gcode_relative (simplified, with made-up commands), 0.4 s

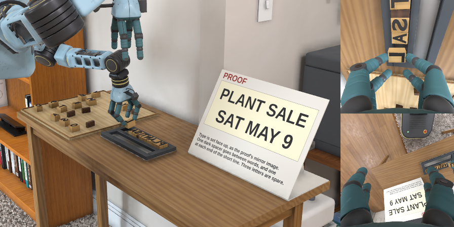R 343 -279 425, 0 0 -100, 0 100 0, 112, tips 19 -66 131, 19 66 131, -19 66 131, -19 -66 131. L 436 181 64, 13 11 -98, -92 -36 -16, 31, tips 19 23 132, 19 -24 131, -19 -19 130, -19 20 130. Base. Camera 47 -1586 736, 28 90 -34, 95 -30 0

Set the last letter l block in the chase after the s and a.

T2 G91 G1 X0.2 Y-2.4 Z-12.6 A0.0 B0.1 C0.5 S15.8
T2 M100 (middle) 0.0 -0.9 -0.3
T2 M100 (ring) 0.0 0.9 -0.3
